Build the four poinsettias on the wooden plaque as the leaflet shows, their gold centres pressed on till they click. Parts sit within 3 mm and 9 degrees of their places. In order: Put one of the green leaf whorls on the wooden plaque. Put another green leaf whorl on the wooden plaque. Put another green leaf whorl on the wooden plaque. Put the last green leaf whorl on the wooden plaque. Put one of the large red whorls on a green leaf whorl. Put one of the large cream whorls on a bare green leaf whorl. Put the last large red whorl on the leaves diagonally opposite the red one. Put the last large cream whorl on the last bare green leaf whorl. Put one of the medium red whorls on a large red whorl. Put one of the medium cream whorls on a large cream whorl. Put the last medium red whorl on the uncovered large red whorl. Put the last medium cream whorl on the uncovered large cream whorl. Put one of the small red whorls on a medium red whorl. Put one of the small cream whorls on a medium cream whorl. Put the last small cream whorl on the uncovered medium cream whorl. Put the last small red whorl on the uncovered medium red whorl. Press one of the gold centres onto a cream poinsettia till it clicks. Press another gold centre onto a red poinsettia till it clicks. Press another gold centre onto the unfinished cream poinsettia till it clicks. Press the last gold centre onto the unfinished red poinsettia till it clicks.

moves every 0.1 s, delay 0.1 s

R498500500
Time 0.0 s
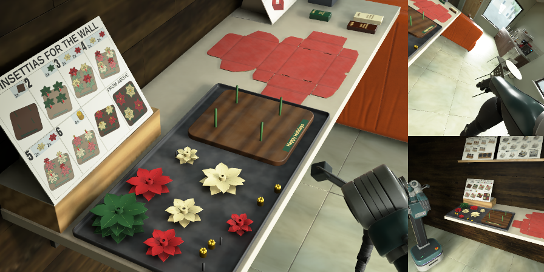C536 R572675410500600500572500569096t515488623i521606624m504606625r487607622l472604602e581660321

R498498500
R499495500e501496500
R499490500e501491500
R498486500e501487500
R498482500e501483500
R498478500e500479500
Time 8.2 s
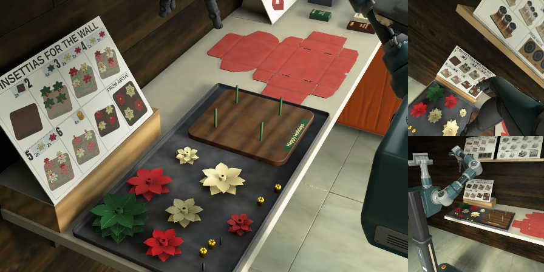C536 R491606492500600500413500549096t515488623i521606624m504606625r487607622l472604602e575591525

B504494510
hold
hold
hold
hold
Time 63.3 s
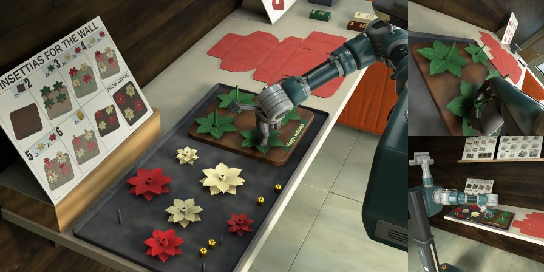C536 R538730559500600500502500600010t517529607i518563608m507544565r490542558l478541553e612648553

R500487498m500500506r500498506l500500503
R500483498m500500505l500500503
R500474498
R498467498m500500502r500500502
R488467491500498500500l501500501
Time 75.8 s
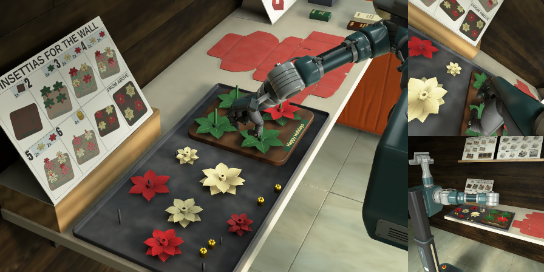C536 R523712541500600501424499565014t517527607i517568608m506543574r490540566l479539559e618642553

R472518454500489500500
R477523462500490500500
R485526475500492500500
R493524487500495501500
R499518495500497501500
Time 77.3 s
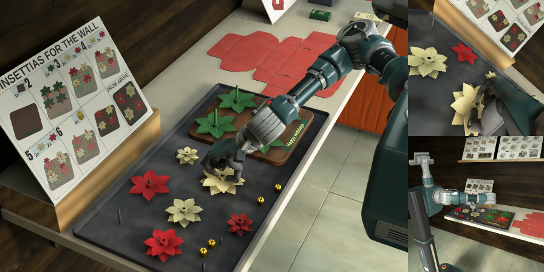C536 R509731519500600500413500549014t517527606i518567607m506543574r490540566l479539559e595652552

hold
Rt501499500
Rt501502500i500498501
Rt501505500i500496501
Ri500496501
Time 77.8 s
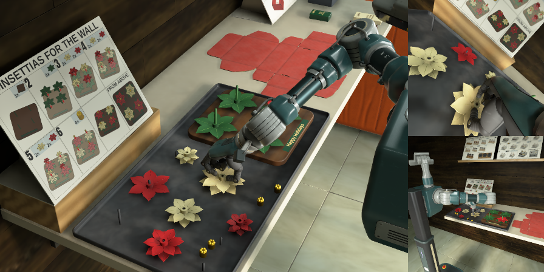C536 R509731519499600500413500549012t517527606i518566607m506543574r490540566l479539559e594651552

Ri500496501
R501501499t500497500i501496501
Ri501495500
Ri501495500
Rt500499500i499500500
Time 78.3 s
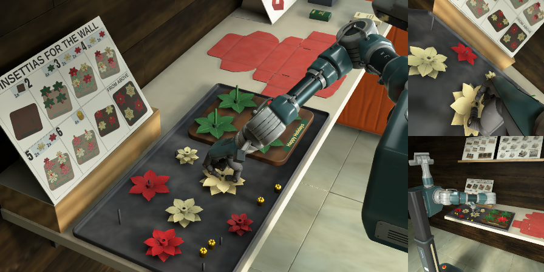C536 R509731519500600500413500549008t518528606i519559608m506543574r490540566l479539559e594651552

Rt500503499i500498499
Rt500507498i500496497m500500497r500500497l500500498
R501500499t500508497i501494496
R501494499m500500497r500500497l501500497
R500487499t501506497i502491496m500500497r500500497
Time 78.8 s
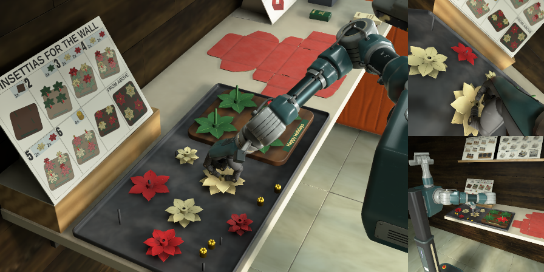C536 R510731519500600500413500549005t518531606i518559608m507543571r490540563l479539557e595651552

R500475498m500500497r500500497l501501498
R501468500t500505497m500500497r500500497l500500498
R502465509500502500500
R504468520500504500500t499505497m500500497r500501497l500500498
R506474535500507500500e523486502
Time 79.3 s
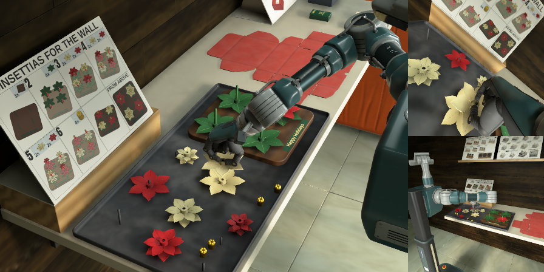C536 R510718522500600500414500550004t519532606i519559608m507543567r491540559l479539554e598646553

R508482545500508500500m500500497l500501498e525488501
R508488550500508500500
R509491551500508500500m500501498r499501499l500501499
R509494551500509500500
R509495552500509500500
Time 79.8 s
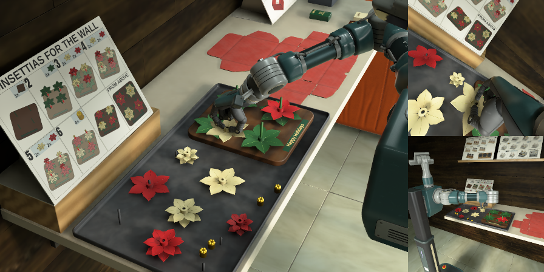C536 R514710546500600500421500562005t519532606i519559609m507544563r490541557l478541552e611641554

R508497552501509500500m500501500r500501499l500501499
R509498552501509500500e509498500
R509499551501509500500e505497500
R509498551500509500500e502498500
R509498551500509500500e499500500
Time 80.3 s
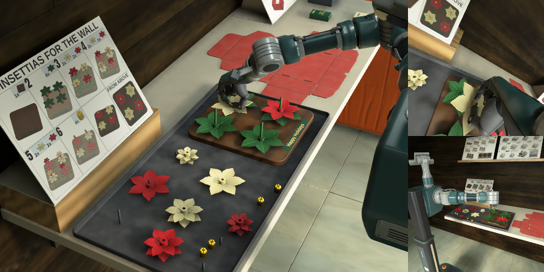C536 R518709574500600500432500574005t519532606i519559609m507545563r490542556l478542551e616641553

R509498552501508500500e496501501
R509499551501508500500e493501501
R509500550501509500500e489501501
R507501542501508500500
R506502531501506500500
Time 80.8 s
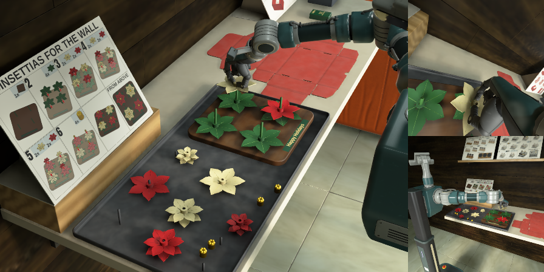C536 R522709599500600499443501582005t519532606i519559609m507545563r490542556l478542551e614641553

R504505518
R502506508
R501504502
hold
hold
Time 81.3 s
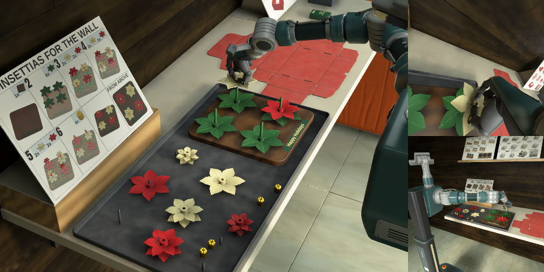C536 R524712609500600500448500585005t519532606i519559609m507545563r490542556l478542551e610642554

hold
R500500497500499500500
R499502497500497500500
R499504497500495501500
R500505497
R501505498
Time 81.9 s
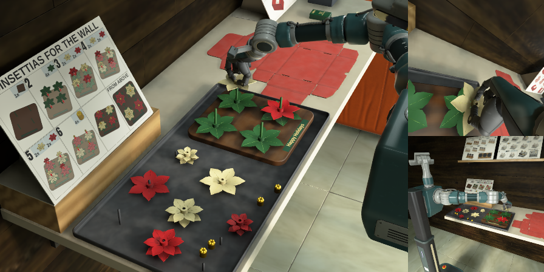C536 R523714608500600500444500583005t519532606i519559609m507545563r490542556l478542551e610643554

R501505498
R500504498
hold
hold
hold
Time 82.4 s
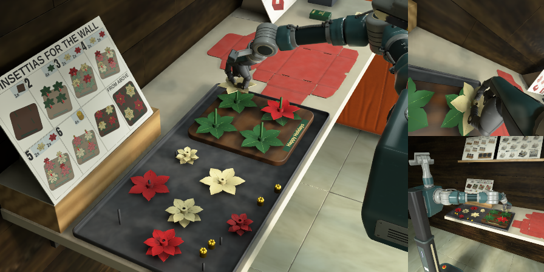C536 R523716608500600500444500583005t519532606i519559609m507545563r490542556l478542551e610643554

R501505499t498504498r500501500
R501513499t498502498i501492495
R501523499i501493496
R501527498501500499500t499501499
R501520498
R501510498t499500499i501494496l500500501
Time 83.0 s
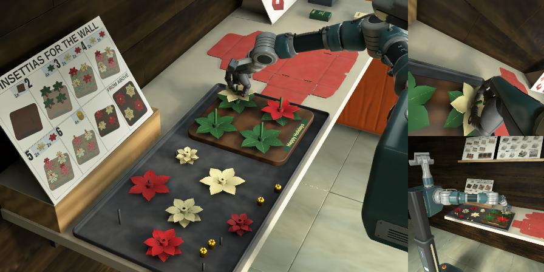C536 R523724608500600500444500583006t518532607i519559608m507545563r490543556l478542551e608646554

Ri500494497m500499501r500500501
Rm500499502
Rr500499501l501499501
Ri501495497
Ri501496498
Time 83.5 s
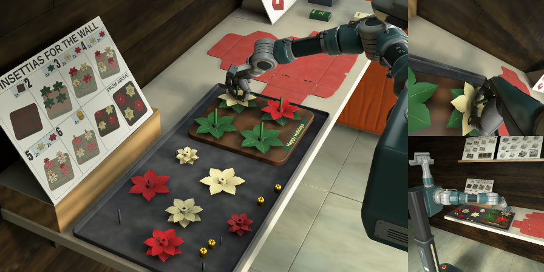C536 R523727608500600500444500583006t518531606i518559608m507544564r490543557l478542552e607647553

R501499499500498500500t499500500i500499499r500501500l500501500
R501499499500496500500t500499500i500501500
Rt500498500i500501500
Rt500498500i500502500
R500498498t500497500i500503500
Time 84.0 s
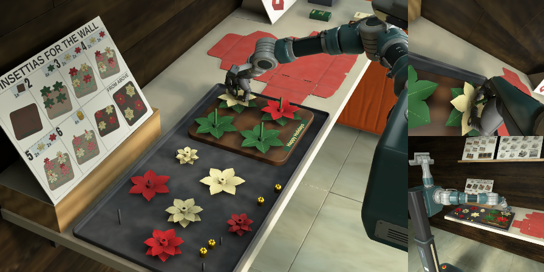C536 R523727608501600500441500581007t518530606i518560608m507544565r490543557l478542552e608647553

R500496498500499500500t500495500i499507500m500500501r500499501l500499501
R500493498t499497500i499507500m500499505r500498504l500498503e499495500
R500490498t499500500i499504500m500500506r500500504l500499502
R500486498m500500506r500500504l501498503
R500481498t500501500m500500504r499500503l501499503
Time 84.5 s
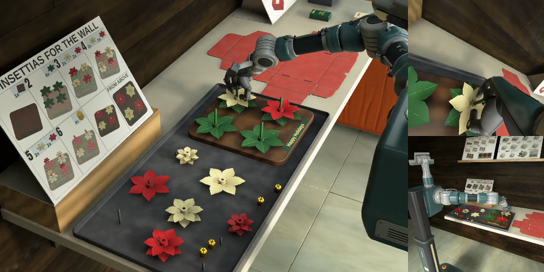C536 R523725609500600500440500580016t517525606i517568608m507544569r490542561l478540555e608646554

R500472497m500500503l501499503
R497466493r500500502
R487473477500499500500l500500502
R475484460500497500500r500499501
R468493450500495500500r500499501e487496501
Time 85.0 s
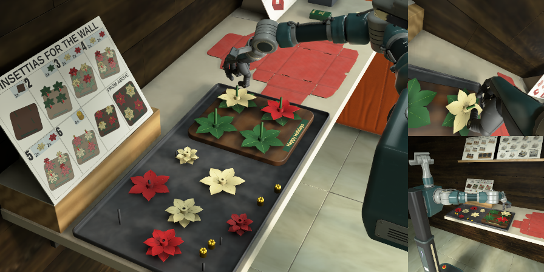C536 R521712605500600500440500580015t517526606i517568608m507544574r490542565l479539558e611642554

R467497449500494500500e483496500
R468499449500493500500e480498500
R468500450500493500500e478500499
R468500450500493500500e474500498
R468500449500493500500
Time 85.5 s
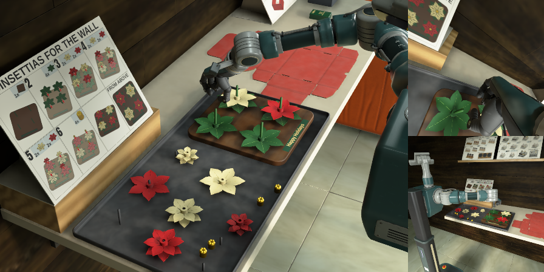C536 R504710580500600501432500573015t517526606i517568608m507544574r490541566l478539559e602641554

R468501449499493500500
R468502449499494500500
R468502450500494500500e467502493
R468503450500493500500e465501491
R468505450500493500500e465504489
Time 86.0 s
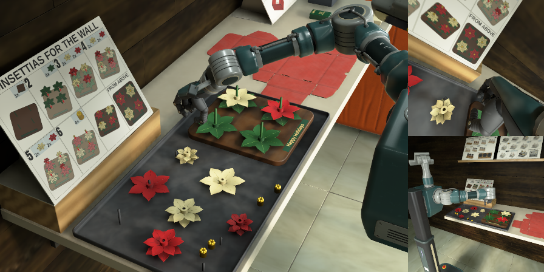C536 R488711554500600500424500565015t517526606i517568608m507544574r490541566l478539559e587642551

R468507450500493500500e464504487
R469510450500494500500
R469512452500494501500
R471519453500493501500
R474525458500493500500e466516478
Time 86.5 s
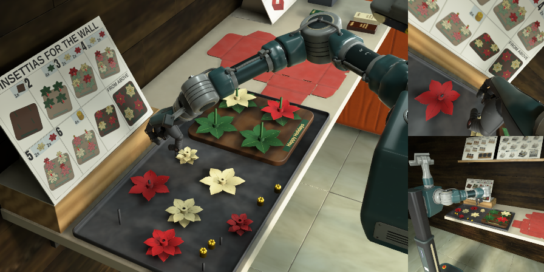C536 R471716529500600500417500555015t517526606i517568608m507544574r490541566l478539559e567644544

R482529471500494500500e475515482
R490529484501496501500
R498524494
R500515498500499501500
R501507500
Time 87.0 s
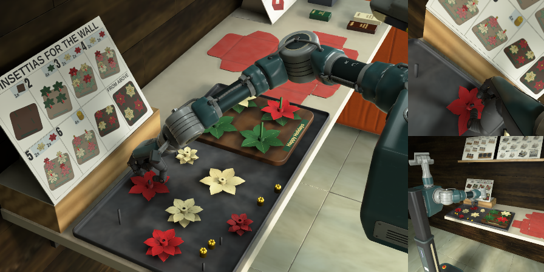C536 R462730516500600500412500547015t517526606i517568608m507544574r490541566l478539559e557652536

R501502499500500500500
hold
hold
R501502498
R501505498
R501508498
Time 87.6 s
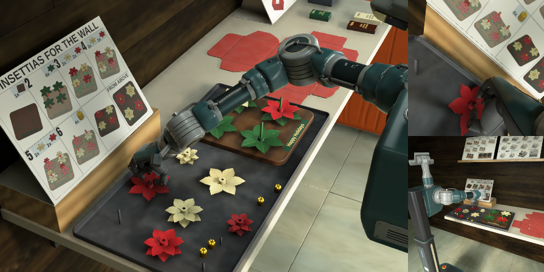C536 R463732516500600500412500547015t517526606i517568608m507544574r490541566l478539559e557654536

R500508499
R500505499
hold
hold
hold
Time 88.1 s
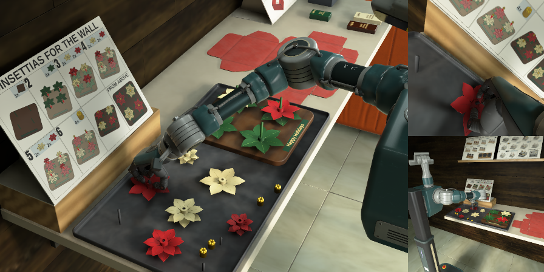C536 R463735516500600500412500547014t517526606i517567607m507544574r490541566l478539559e556655535

hold
Rt500501500i500500501
Rt501505500i501496500
hold
Ri500495500
Rt500499500i500496501
Rt499497500i500496501
Rt500499500i500499500
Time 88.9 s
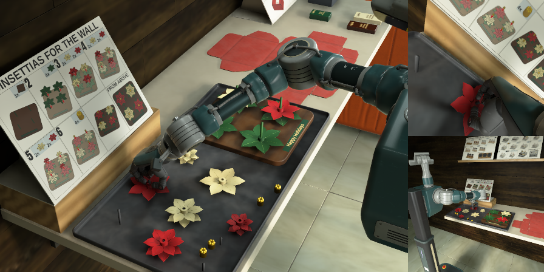C536 R463735516500600500412500547008t518530606i518561608m507544574r490541566l478539559e556656535

Rt500503499i500498499m500500499
Rt501506498i501496497m500500497r500500497l501500497
Rt501507497i501494496
Ri501494497m500500497r500500497
R501496498t500507498i501492497m500500497r500500497l501501498
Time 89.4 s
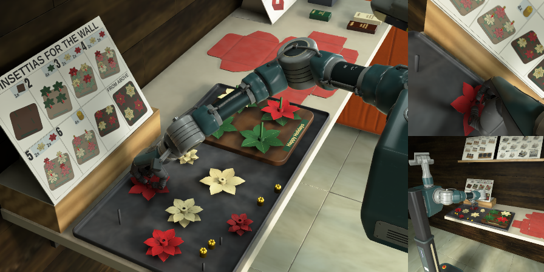C536 R463735516500600500412500547006t518531606i518560607m507544571r490541563l479539557e556656535

R501489499m500500497l501501498
R500478499m500500497r500500497l500500498
R500469499m500500497l500500498e501482504
R504464503500502500500m500500497r500501497l500500498e505479507
R509464511500504500500e511481510
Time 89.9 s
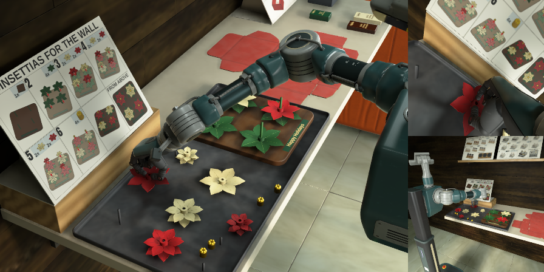C536 R463726516500600500412500547005t517532607i518560608m507544566r490541559l479540553e557651537

R517470522500507500500m500501497r500501498l500501498e519485514
R524476531500509500500e524486516
R529483537500510499500e529488517
R530486539500510499500r499501499l500501499
R530489539500510500500
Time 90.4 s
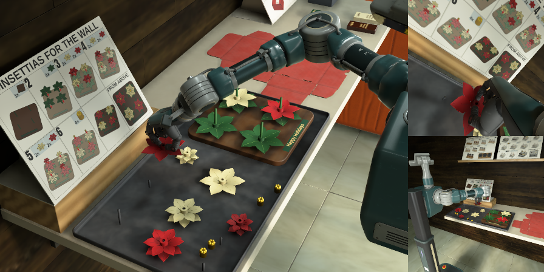C536 R474713531500600500420500560006t518532607i518560608m507545563r490542557l478541551e568643544

R530493539500510500500
R530495540500510500500e530496511
R531496541500510499500
R531496541500510499500
R531498540500510500500
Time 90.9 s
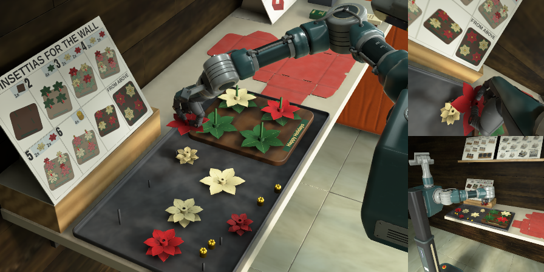C536 R489710553500600500432500573006t518532607i518560608m507545563r490542556l478542551e585641551

R531499540501510500500
R531499540501510500500e525499504
R526500535500509500500e520498503
R521502528500507500500e515499502
R514505517500504499500
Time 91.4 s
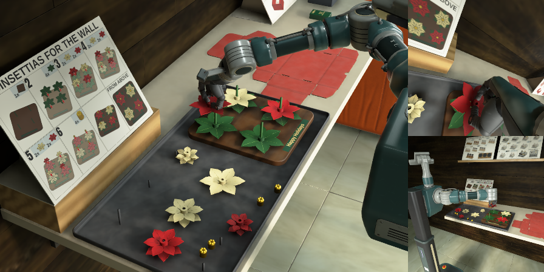C536 R504710573500600500445500584006t518532607i518560608m507545563r490542556l478542551e599640553

R507506508501502500500
R503506502
hold
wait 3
R501501497
R501504497
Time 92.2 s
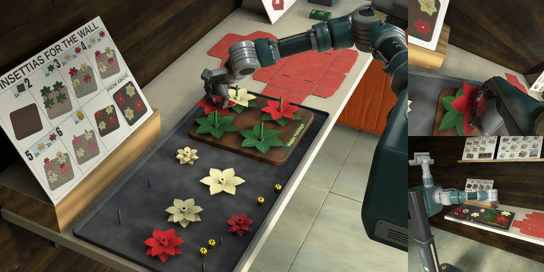C536 R507712577500600500447500585006t518532607i518560608m507545563r490542556l478542551e601641554

R501505497
R500505498
R500505498
R500504499
R501502499
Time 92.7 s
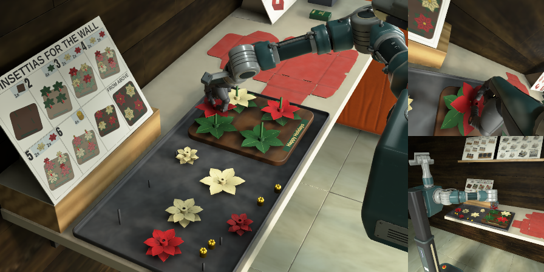C536 R507715576500600500447500585006t517532607i518560608m507545563r490542556l478542551e601642554

hold
hold
R500505498
R500513498t500504497i501493496r500501500
R500523499t500503498i501494497
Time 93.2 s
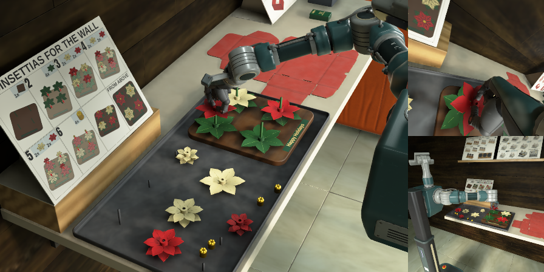C536 R507716576500600500447500585006t517532607i518560608m507545563r490542556l478542551e600643553

R501527499
R501520498500500500500t500502498i501495497
R500510498t500502499l500500501
Rt500501499i501495498m500500501
Rr500499501
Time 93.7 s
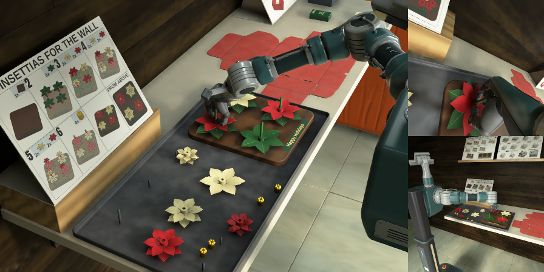C536 R507727576500600500447500585006t518532606i518560608m507545563r490543556l478542551e598647553

Ri501496498m500500502l501500501
hold
Ri501497498
R501499499500499500500t500501500i500499500m500500499l499500500
R501499499500498500500t500499500i499500500
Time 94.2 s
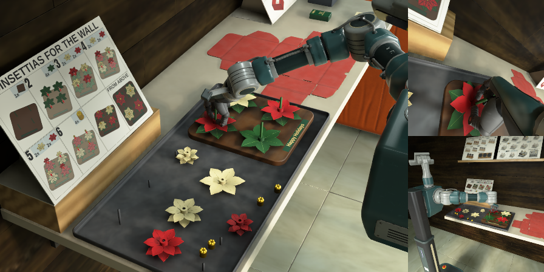C536 R507727576500600500447500585006t518532606i519561608m507545565r490542557l478542552e598647553

Rt500498500i500501500
Rt500498500i500502500
R500498498t500497500i500503500
R500496498t499495500i499506499m500500502r500500501l501500501
R500493499t499497500m500499505r500499504
